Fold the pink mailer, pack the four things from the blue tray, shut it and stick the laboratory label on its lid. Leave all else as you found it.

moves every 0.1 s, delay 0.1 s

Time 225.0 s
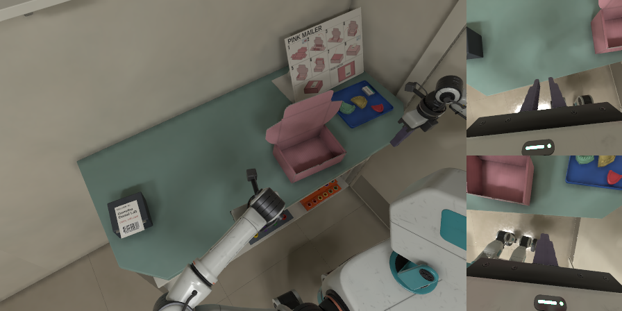C558 R640718404489599501589509545000e706677365 L510721340487595529591499542024e469673267

B549499484
L500500500 B546499485
B537500488
B522500493
hold
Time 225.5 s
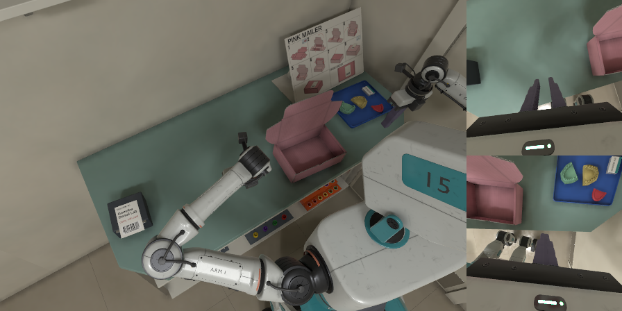C558 R638719425489599501591509540000e702677382 L504721369489595528593500537024e460673297

hold
hold
hold
hold
hold
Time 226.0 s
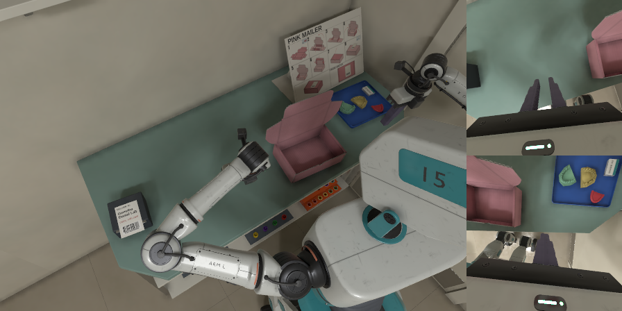C558 R638719426489599501591509540000e702677383 L504721370489595529593500537024e459673299

R501509523500515498540
R503518547500529495540
R503521555500533495540
R503520554501534495540
R504520554503534495540
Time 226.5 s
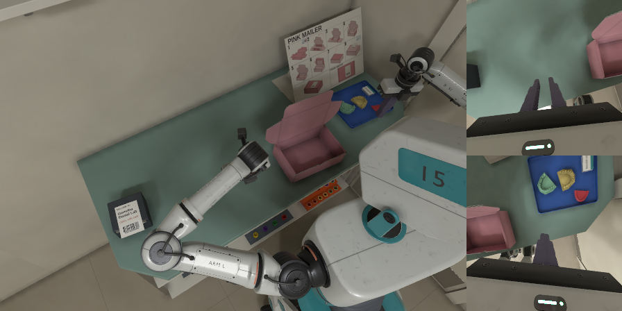C558 R639725442496600503600504507004e695676390 L504721370489595529593500537024e459673299

R503521555504534495540e465499521
R503521555505534496540e461499520
R504521553506533496528
R504518545506528497500
R503514537506523498500
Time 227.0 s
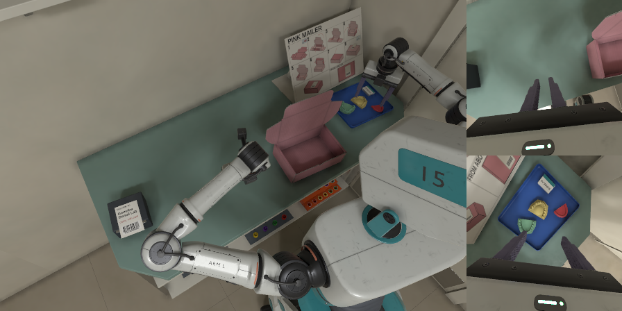C558 R641736472508599507583497445093e673677402 L504721370489595529593500537024e459673299

R502512533505520498500
R501509524504514498500
R500505511
R501501503
R501500501501501500500
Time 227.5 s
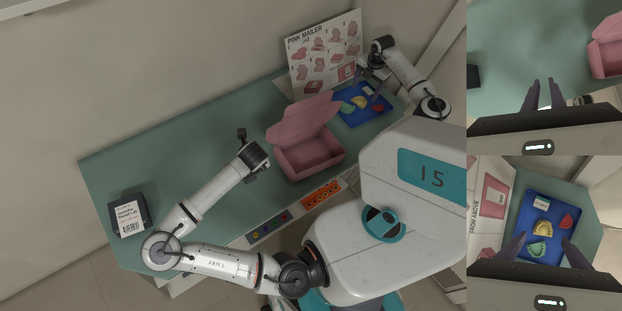C558 R642742486514599510563499422093e654681407 L504721370489595529593500537024e459673299

hold
hold
R501507501
R502518503
R503526504
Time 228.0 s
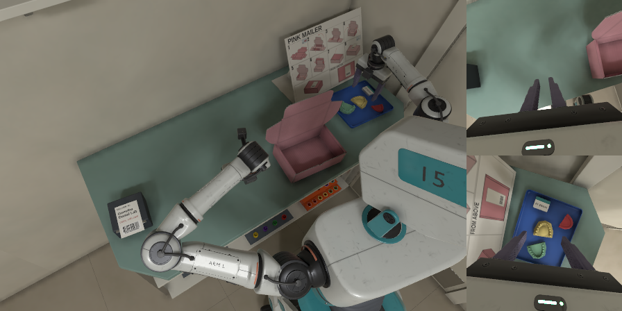C558 R642743486514598511562500422093e654682407 L504721370489595529593500537024e459673299

R503527504
R503526503
R501526502
R500520501
R500508500
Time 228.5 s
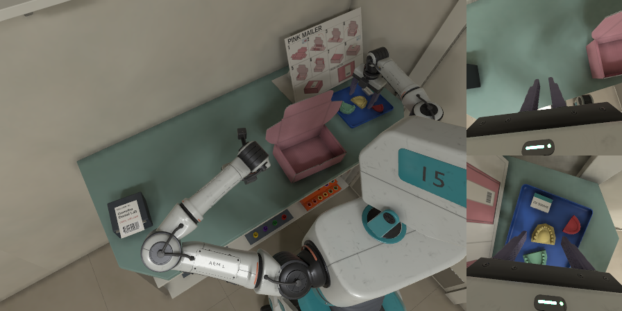C558 R643758488514598511562500422093e653690408 L504721370489595529593500537024e459673299

R500501500
R500499500500499500460
R500500500500499500460
R500500500500500500460
hold
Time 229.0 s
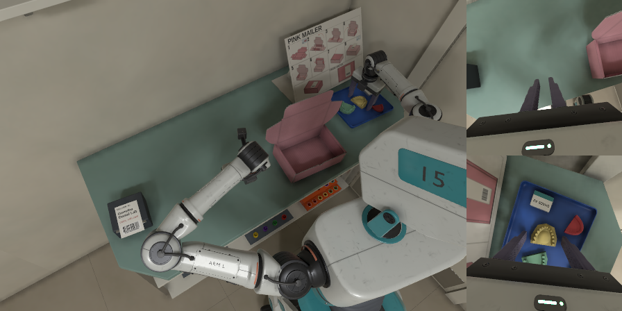C558 R643760488514598511563500422093e653691408 L504721370489595529593500537024e459673299

R499500500500500500479
hold
R500500500
R500494500
R500484500
R500470500
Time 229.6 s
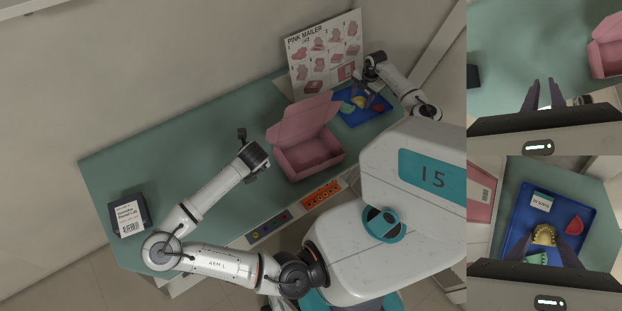C558 R643759488514598511563500422067e653690408 L504721370489595529593500537024e459673299

R500457500
R500464499
R500484499
hold
R500501500
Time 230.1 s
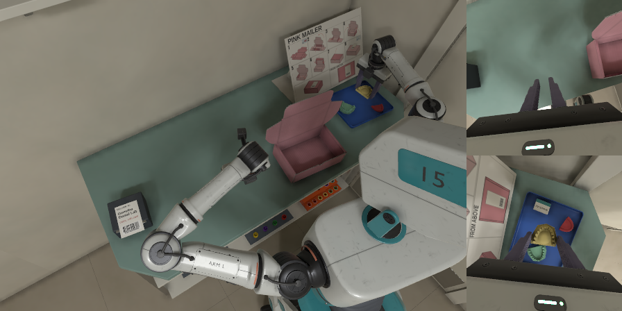C558 R643743488513598511563500422067e651683407 L504721370489595529593500537024e459673299

hold
hold
hold
R500500499
hold
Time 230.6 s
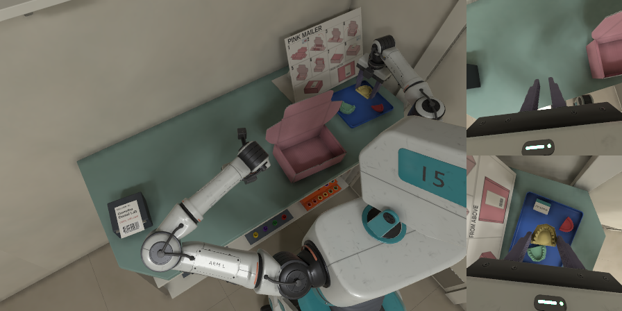C558 R643744488514598511563500422067e651683407 L504721370489595529593500537024e459673299

hold
R499499499500499500500
R494497491500495500500
R488493481499491500500
R487491476499489501500
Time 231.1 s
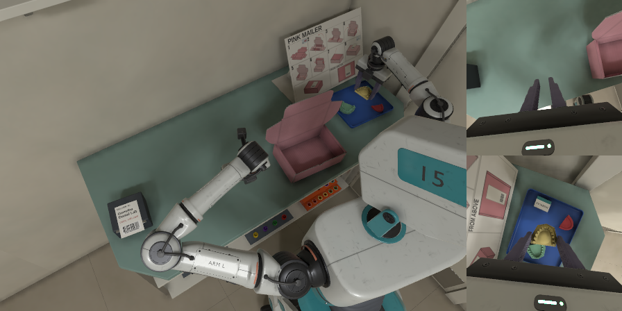C558 R641743485514598512567500425067e656682407 L504721371489595529593500537024e459673299

R486492475498489501500
R481490468498485501500
R475486457498479502500
R473484450498476501500
R473484448498475501500e521490489
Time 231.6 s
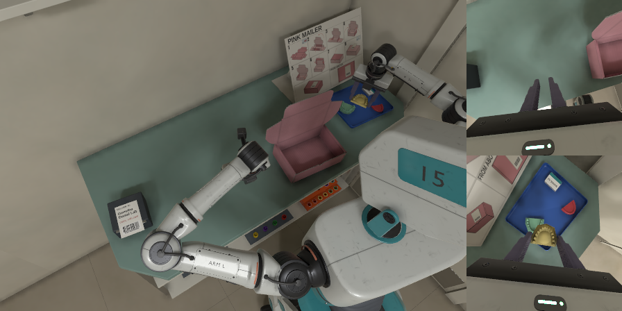C558 R631737466508599514586500450067e674677402 L504721370489595529593500537024e459673299

R470485450498476501500e514490491
R467486452498476501500e506492495
R462488456499475500500e496492500
R456490461500475500500e487493504
R451495466500475501500e479494507
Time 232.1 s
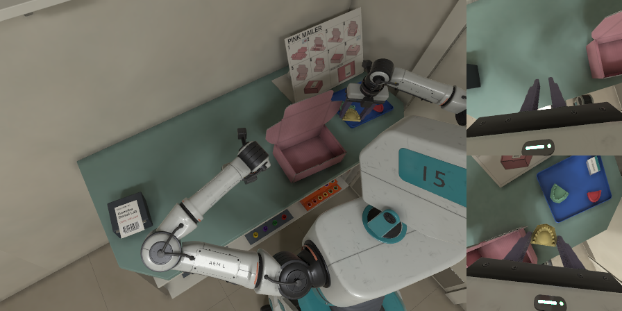C558 R612729440501599515600500495067e680672398 L504721370489595529593500537024e459672299

R448502469500475501500e473495509
R448510472501476500500
R450519475502476500500
R464529486501483501500
R484537500
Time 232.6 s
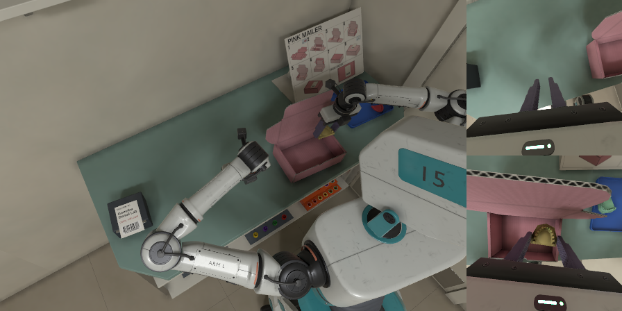C558 R584735424494599516592499540067e664671403 L504721370489595529593500537024e459672299

R496543505500499501500
R500546503
R500539500
R501527500e501508501
R501516500e499505501
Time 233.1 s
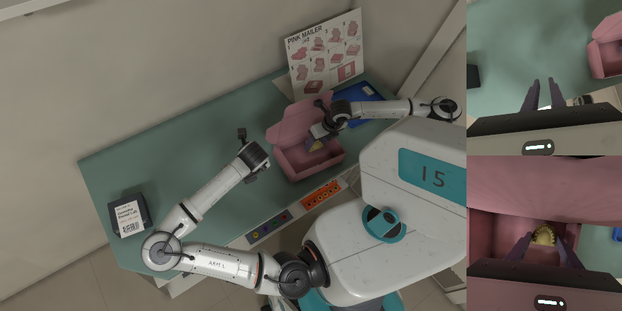C558 R582757425493599516591500542067e661681406 L504721370489595529593500537024e459673299

R500509500500500500514e499505501
Re501501500
R500501500
hold
hold
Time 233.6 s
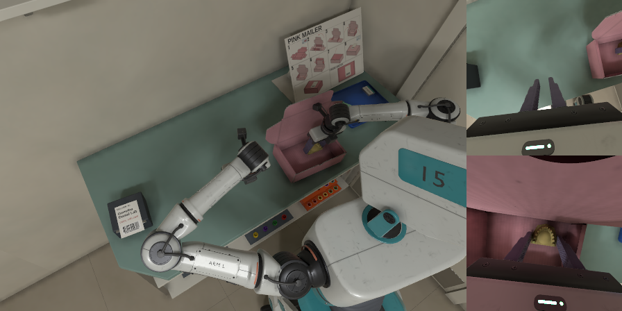C558 R582760425493598516591500542078e661683406 L504721370489595529593500537024e459673299

hold
hold
R500485500
R500465500
R500468500
R500486500
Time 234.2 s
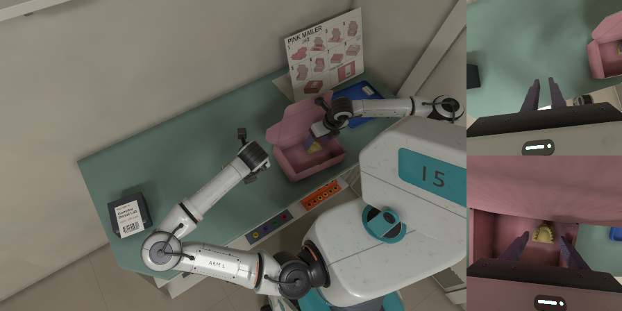C558 R582751425493598516591500542081e662680406 L504721370489595529593500537024e459673299

hold
hold
R504479500500500500495
R510459501
R523458502
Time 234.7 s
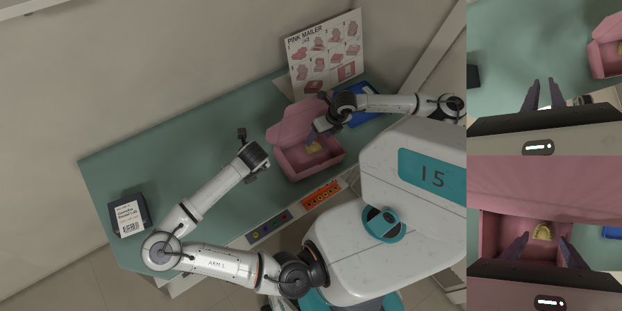C558 R584743426493598516591500542081e662677405 L504721370489595529593500537024e459673299

R536469503
R544480504e539495485
R548488505
R549491507
R550492509
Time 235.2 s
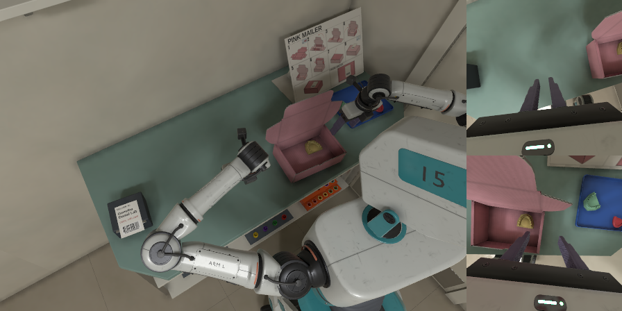C558 R606729428492598516591500543076e680673398 L504721370489595529593500537024e459673299

R549490511
R545490511
R527494507
R508498502
hold
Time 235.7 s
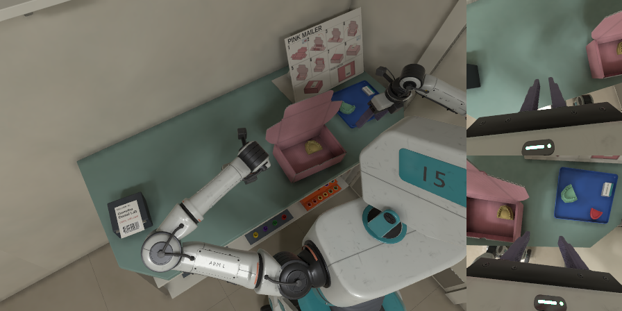C558 R627725432492598516590500543076e697677388 L504721370489595529593500537024e459673299

hold
B500500501
B507500509
B517500521
B522500526
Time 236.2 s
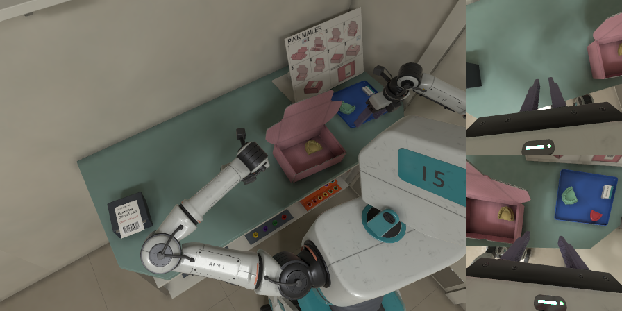C558 R624725434492598516590500544076e695677390 L502721370488595529592500539024e459673299

B516500517
hold
hold
hold
hold
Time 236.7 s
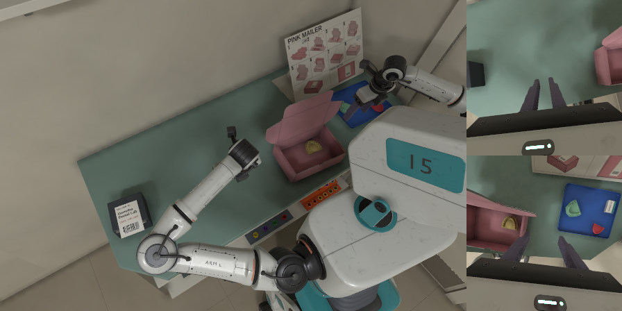C558 R616725441492598515588500548076e688677402 L497721372487595528590500543024e457673298

hold
hold
R514506520500515497500
R528511541501530495500
R533514548502535495500
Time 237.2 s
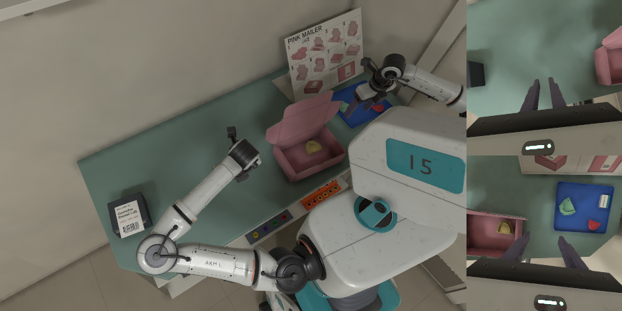C558 R620727447498599516594497533076e687677402 L497721371487595528590500543024e457673298

R533513548504535494500
R533513548506535494500
R533513549507535494500
R533512549509534495500e479499511
R532512549511534495500
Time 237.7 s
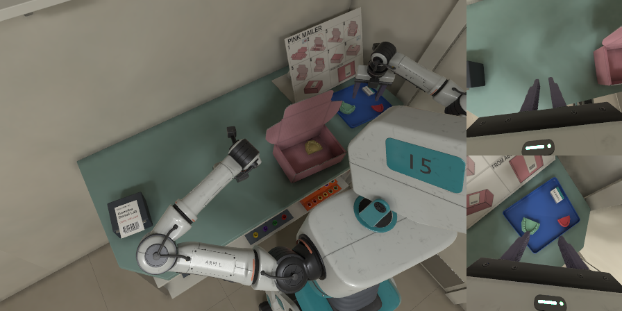C558 R638734474520596518593487467076e679678408 L497721372487595528590500543024e457673298

R532511549513533495500
R530511548513531495500
R525508539512525496500
R519505530511519497500
R516504527510516497500
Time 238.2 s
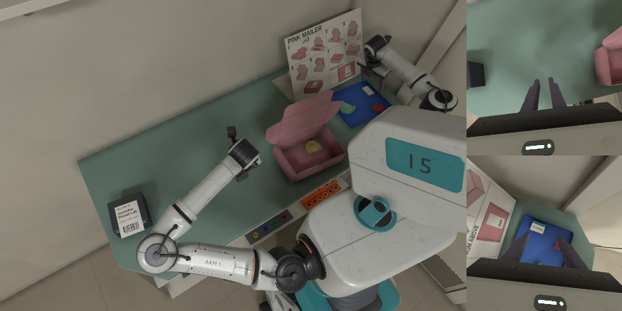C558 R654740497538590521560493420076e662681415 L497721372487595528590500543024e457673298

R513504525508514497500
R508502515505509498500
R502500505
hold
hold
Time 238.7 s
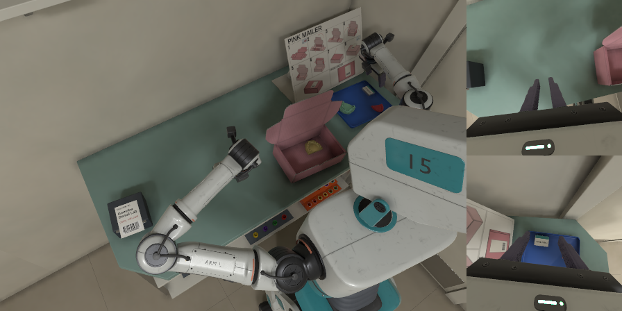C558 R659741505545587522544499410076e646685418 L497721372487595528591500543024e457673298

hold
R500500501
R500512501
R500535502501500500500
R501544502
R501537501
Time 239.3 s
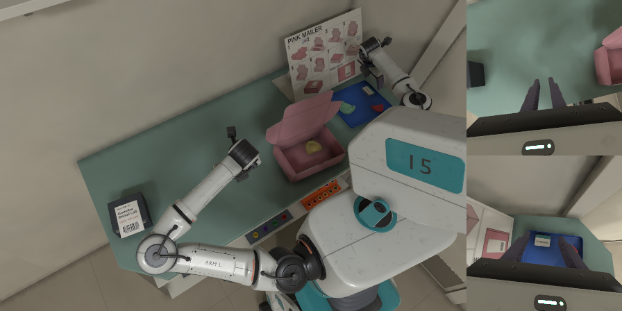C558 R659748506545586522545500410076e647689418 L497721372487595528590500543024e457673298

R499522500
R499509500
hold
hold
R500500500500500501460
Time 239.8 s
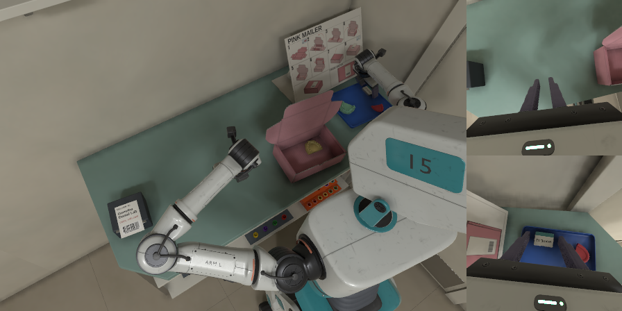C558 R659759506545586523545500410076e647694418 L497721372487595528590500543024e457673298

hold
hold
hold
hold
hold
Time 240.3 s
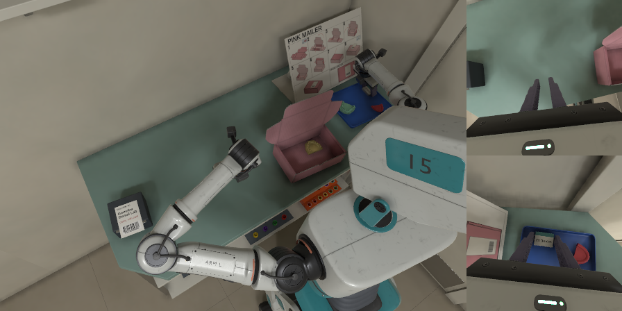C558 R659759506544587523545501410049e647694418 L497721372487595528590500543024e457673298

hold
hold
R500495500
R500485500
R500472500
R500459500
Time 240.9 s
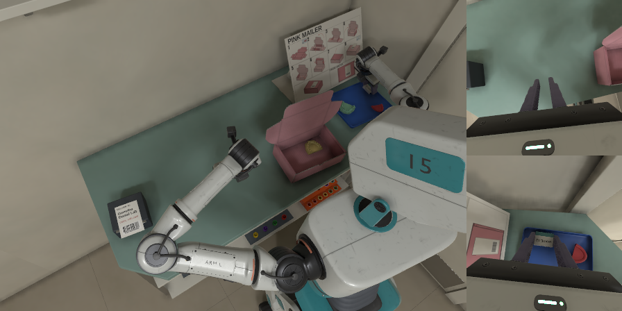C558 R659755506544587523545501411049e648692418 L497721372487595528590500543024e457673298

R500462499
R500481499
hold
hold
hold
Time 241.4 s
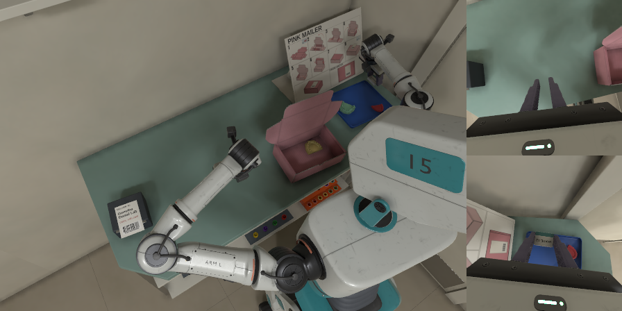C558 R659743506544587523545501411049e647686418 L497721372487595528590500543024e457673298

R494496492499496500500
R488492483498493501500
R487489479498492502500
R487489478497492502500
R481488472497490502500
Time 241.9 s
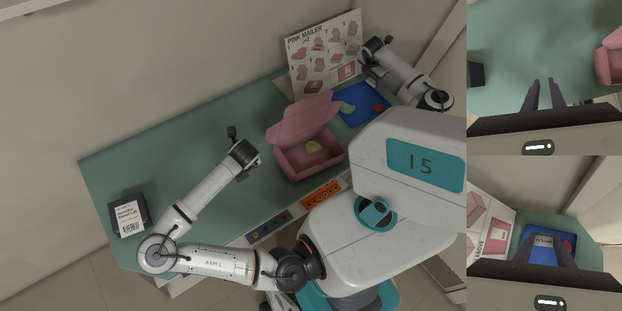C558 R654739499541588526554500416049e659682415 L497721372487595528591500543024e457673298

R473485463496486503500
R469484456496483503500
R467486453496483503500
R466488453496483503500e519492489
R466490454497482502500e515492490
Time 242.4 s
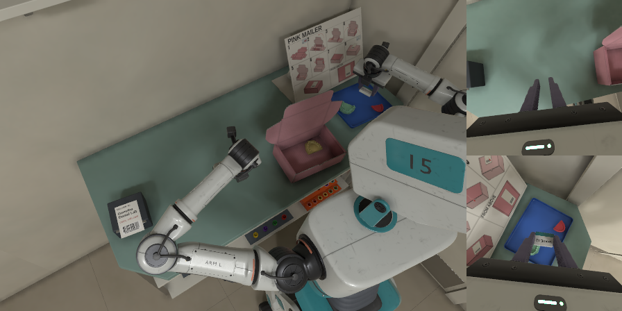C558 R638731477528591532576499435049e676677409 L497721372487595528591500543024e457673298

R466491453497482502500
R465492453497482502500
R466494453498482502500
R467497452499482502500
R468501451500482501500
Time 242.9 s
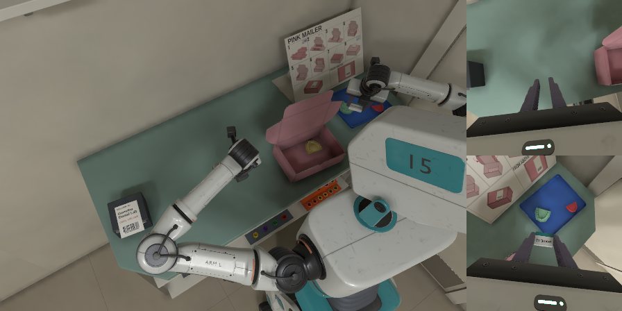C558 R619727451513592537594500465049e682674405 L497721372487595528590500543024e457673298

R469505450500481501500
R467507452500481501500e492494503
R462508457501482501500e482492508
R455508466502482501500e471491512
R448508477502482501500e462492514
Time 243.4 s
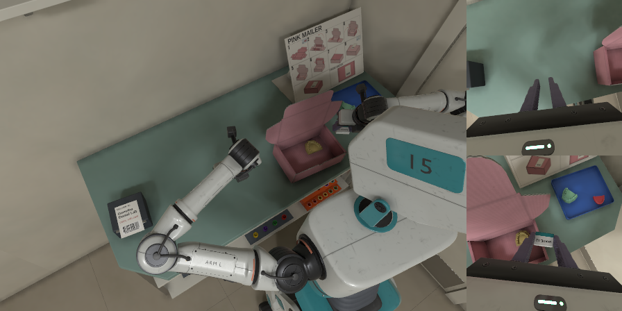C558 R600730426498591542600502500049e677672406 L497721372487595528590500543024e457673298

R443507487502482501500e457494514
R441505493503481501500
R441504495505481501500
R442504496506482501500
R456515500504487501500
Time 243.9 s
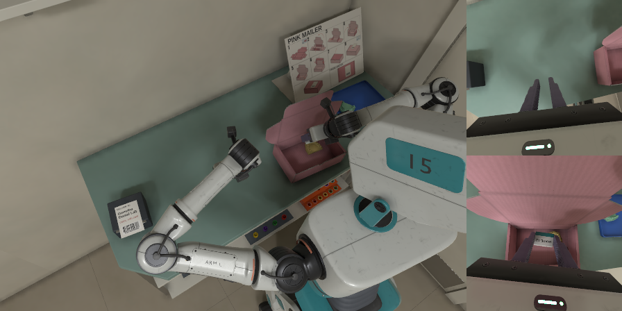C558 R569733419483588545594500534049e654669413 L497721372487595528590500543024e457673298

R478531505
R493541506
R499545504
R500540501
R500529500
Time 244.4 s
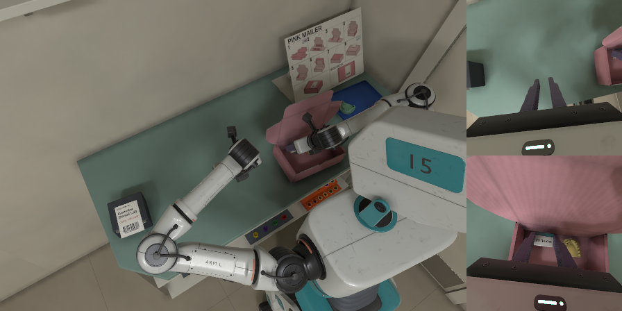C558 R560752421479587545591500541049e643678417 L497721372487595528591500543024e457673298

R500518500
R500510500500500500514
R501505500
hold
hold
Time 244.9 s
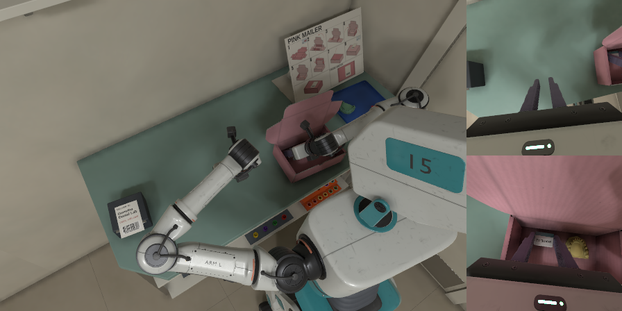C558 R560760421479586546591500542061e642683418 L497721372487595528590500543024e457673298

hold
R500487500e500489498
R500466500
R500466499
R500485499
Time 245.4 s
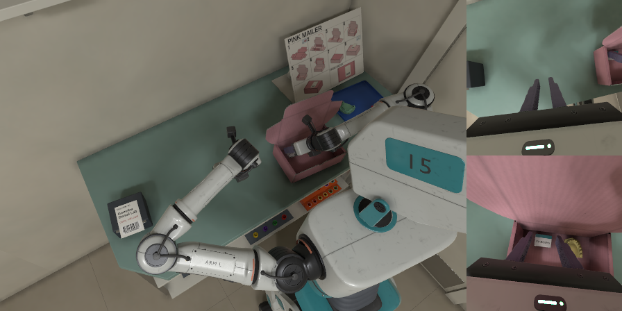C558 R560750421479586546591500542063e643679417 L497721372487595528590500543024e457673298

hold
hold
R501496500499502501511
R507476501495514507500
R517458503491528513500
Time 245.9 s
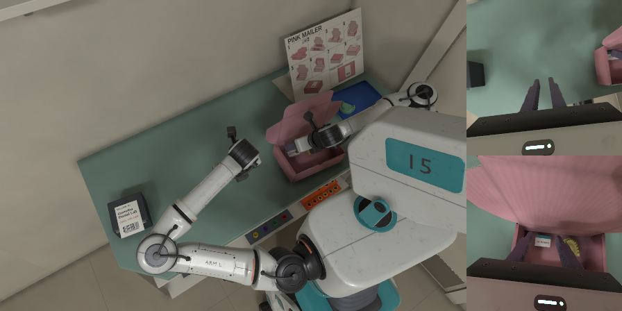C558 R561747421479587545593503538065e644676416 L497721372487595528590500543024e457673298

R534464504489534515500
R549481506488535515500
R557494508488535514500
R560500509488535513500e561510480
R559502513489536513500
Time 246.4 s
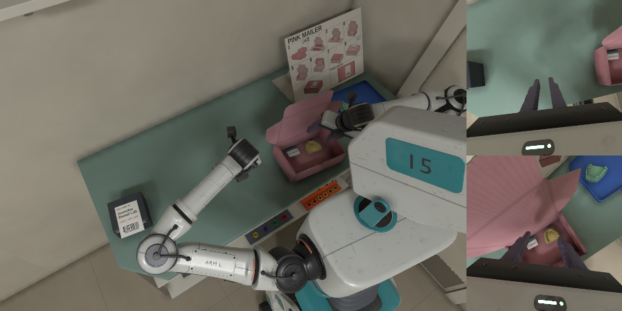C558 R584734424481590539591531471074e667676412 L497721372487595528591500542024e457673298

R557502517489536512500
R554501524489536512500
R551500530490536511500
R549501534490536510500
R547504537490537510500
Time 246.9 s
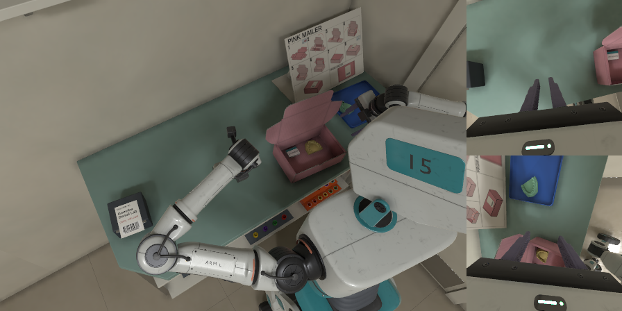C558 R615734437484593532540536416074e695684397 L497721372487595528591500542024e457673298

R545507538491537509500
R544508539491537509500
R544508539492537508500e504500495
R544508540492537508500
R543508540492538507500
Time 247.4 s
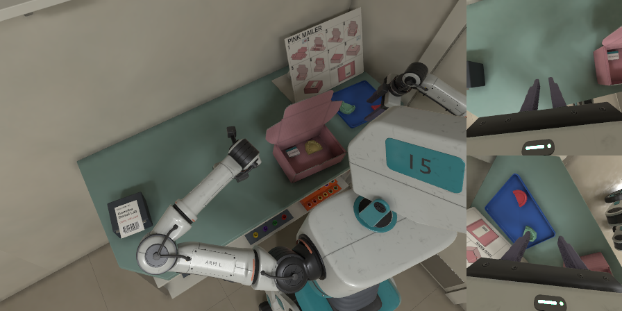C558 R640738458486596524467519407074e702688390 L497721372487595528591500543024e457673298

R543509540492538506500
R542509541493538506500
R539507539494535505500
R523504524497521502500
R506501508500507500500
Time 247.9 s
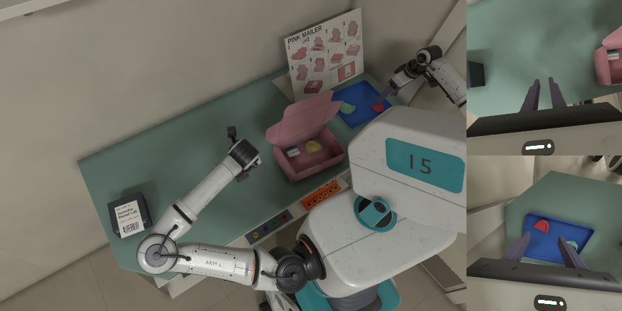C558 R663742479489598517414499449074e696687397 L497721372487595528590500543024e457673298

hold
hold
R500500501
hold
R499506501499504499500
